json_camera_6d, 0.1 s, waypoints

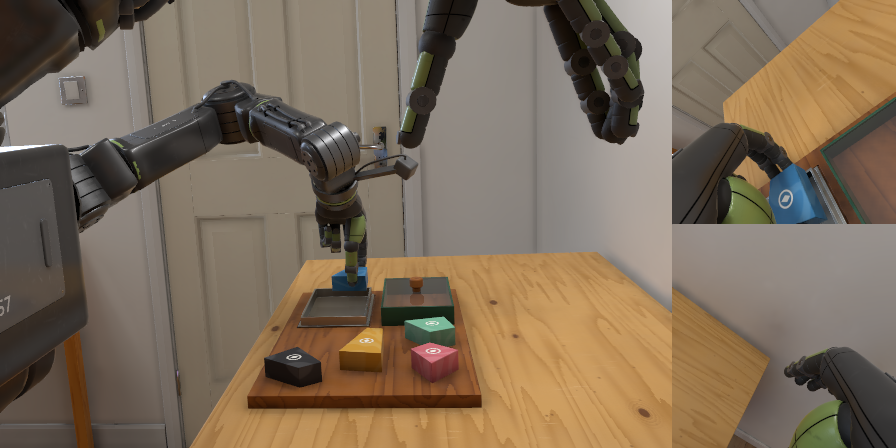R 105 -61 415, 5 98 18, 99 -3 -11, 96, tips 15 -12 123, 21 106 124, 4 106 125, -13 107 122, -28 104 102. L 28 73 1054, 5 98 19, -11 19 -98, 47, tips 15 -16 124, 23 -78 125, 6 -78 125, -10 -43 56, -22 -42 51. Base. Camera 324, -5 -98 -18
{"right": {"position": [0.105, -0.061, 0.415], "rotation": [0.104, -0.181, 0.978, 0.993, -0.032, -0.112], "gripper": 0.096, "thumb": [0.015, -0.012, 0.123], "index": [0.021, 0.106, 0.124], "middle": [0.004, 0.106, 0.125], "ring": [-0.013, 0.107, 0.122], "little": [-0.028, 0.104, 0.102]}, "left": {"position": [0.028, 0.073, 1.054], "rotation": [0.993, -0.025, -0.117, -0.111, 0.193, -0.975], "gripper": 0.047, "thumb": [0.015, -0.016, 0.124], "index": [0.023, -0.078, 0.125], "middle": [0.006, -0.078, 0.125], "ring": [-0.010, -0.043, 0.056], "little": [-0.022, -0.042, 0.051]}, "base": [0.000, 0.000, 0.000]}

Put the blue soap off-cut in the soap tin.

{"right": {"position": [0.105, -0.061, 0.415], "rotation": [0.104, -0.181, 0.978, 0.993, -0.033, -0.112], "gripper": 0.096, "thumb": [0.015, -0.012, 0.123], "index": [0.021, 0.106, 0.124], "middle": [0.004, 0.106, 0.125], "ring": [-0.013, 0.107, 0.122], "little": [-0.028, 0.104, 0.102]}, "left": {"position": [0.028, 0.083, 1.054], "rotation": [0.993, -0.023, -0.119, -0.113, 0.188, -0.976], "gripper": 0.033, "thumb": [0.016, -0.028, 0.123], "index": [0.023, -0.071, 0.124], "middle": [0.006, -0.071, 0.123], "ring": [-0.010, -0.043, 0.056], "little": [-0.022, -0.042, 0.051]}, "base": [0.000, 0.000, 0.000]}
